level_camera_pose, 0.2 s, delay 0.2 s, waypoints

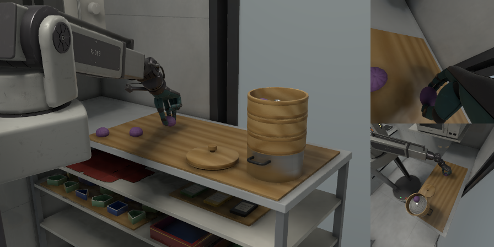R -68 457 1463, 20 98 -7, 34 0 94, 39, tips 15 18 122, 23 71 122, 6 72 123, -9 31 76, -18 32 68. Base. Camera 523, -1 31 95, 100 2 0
R483614616520598493534500594039t500500500i500500500m500500500r500500500l500500500 B500500500

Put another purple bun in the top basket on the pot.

R483599616520598493534500594036t500502500i500499500m500501500r500500499l500500501
